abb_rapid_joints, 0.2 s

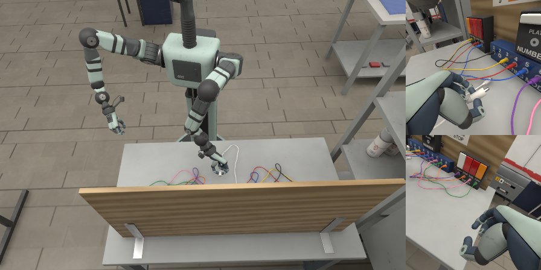R joints 144 40 -27 122 -33 -6 -49, 403 -288 147, -11 41 -91, 97 26 0, 10, tips 14 24 91, 14 55 92, 5 37 62, -8 34 55. L joints 111 -8 20 103 62 6 127, 516 252 93, 61 10 -79, 22 -97 5, 3, tips 15 -29 90, 16 -49 91, 5 -38 53, -8 -36 47. Torso joints 832. Base. Camera 1109 346 1247, -57 -16 -81, -24 97 -3
T_ROB_R: MoveAbsJ [144.4,39.7,-27.4,122.4,-32.8,-6.2,-48.6], vmax, fine, tool0;
T_ROB_R: g_MoveTo 9.9;
T_ROB_R: Set_thumb [14.2,23.5,90.7];
T_ROB_R: Set_index [14.4,55.1,91.8];
T_ROB_R: Set_middle [5.5,36.9,61.9];
T_ROB_R: Set_ring [-8.4,33.6,55.2];
T_ROB_L: MoveAbsJ [111.5,-8.0,19.9,102.6,62.5,5.6,127.4], vmax, fine, tool0;
T_ROB_L: g_MoveTo 2.5;
T_ROB_L: Set_thumb [15.3,-28.5,89.9];
T_ROB_L: Set_index [16.2,-49.4,91.4];
T_ROB_L: Set_middle [5.1,-37.9,53.1];
T_ROB_L: Set_ring [-8.2,-35.8,47.3];
Set_torso [831.8];
Set_base [0.0,0.0,0.0];

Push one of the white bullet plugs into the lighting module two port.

T_ROB_R: MoveAbsJ [144.3,39.6,-27.3,122.4,-32.7,-6.1,-48.5], vmax, fine, tool0;
T_ROB_R: g_MoveTo 10.4;
T_ROB_R: Set_thumb [14.3,23.5,90.7];
T_ROB_R: Set_index [14.3,54.9,91.8];
T_ROB_R: Set_middle [5.4,36.7,61.9];
T_ROB_R: Set_ring [-8.4,33.8,54.6];
T_ROB_L: MoveAbsJ [119.5,-4.0,15.9,119.9,57.2,30.0,127.7], vmax, fine, tool0;
T_ROB_L: g_MoveTo 0.0;
T_ROB_L: Set_thumb [16.0,-37.0,86.1];
T_ROB_L: Set_index [16.7,-41.3,87.1];
T_ROB_L: Set_middle [5.2,-38.0,53.1];
T_ROB_L: Set_ring [-8.2,-35.0,47.9];
Set_base [-0.1,0.0,0.0];
